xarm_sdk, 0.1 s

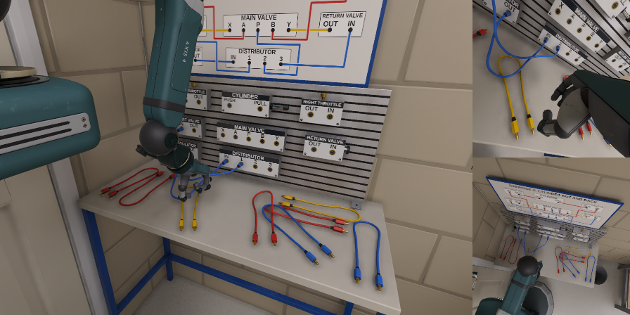R 415 -21 91, 0 8 -100, 98 -22 -1, 13, tips 18 27 106, 17 67 108, 6 44 74. Camera -61 -391 466, 82 42 -39, 47 -88 2
arm.set_servo_cartesian([415.1, -20.8, 90.6, -179.2, -4.6, 77.3])
arm.set_gripper_position(118)
arm.move_thumb(17.5, 26.9, 106.3)
arm.move_index(17.2, 67.0, 107.9)
arm.move_middle(6.0, 43.5, 74.4)

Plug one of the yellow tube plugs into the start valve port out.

arm.set_servo_cartesian([409.9, -22.3, 74.7, -180.0, -9.6, 70.1])
arm.set_gripper_position(121)
arm.move_thumb(17.5, 27.0, 106.3)
arm.move_index(17.0, 67.4, 107.8)
arm.move_middle(6.0, 43.9, 74.4)
